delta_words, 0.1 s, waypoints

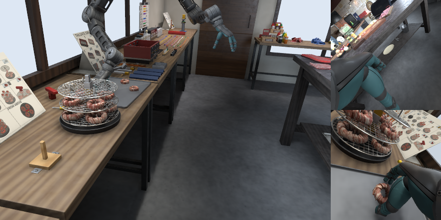R -308 485 1196, 0 100 1, -66 1 -75, 68, tips 15 5 124, 24 88 126, 6 89 125, -10 40 66. L 368 266 1522, 0 100 0, -86 0 52, 96, tips 15 12 123, 21 -106 124, 4 -106 125, -13 -107 122. Base. Camera 1368, 2 42 91, 100 -5 0

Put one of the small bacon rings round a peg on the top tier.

R down 2 tipaway 0 open 1t500500500m500500500r500500500 L up 1 B500500500
